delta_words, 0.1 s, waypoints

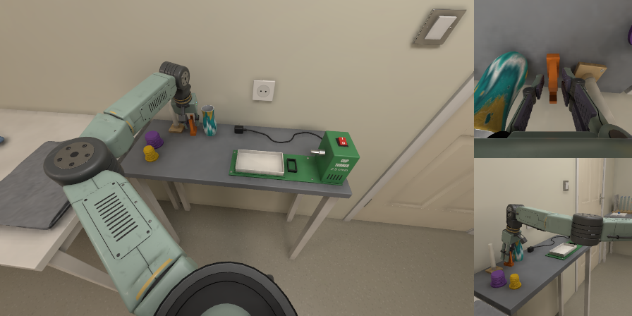R -192 468 661, -1 94 34, -100 0 -3, 32. Base. Head -8 46. Camera 523, 0 72 69, 100 0 0

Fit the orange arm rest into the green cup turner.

R right 0 close 32 B499500501 E502499
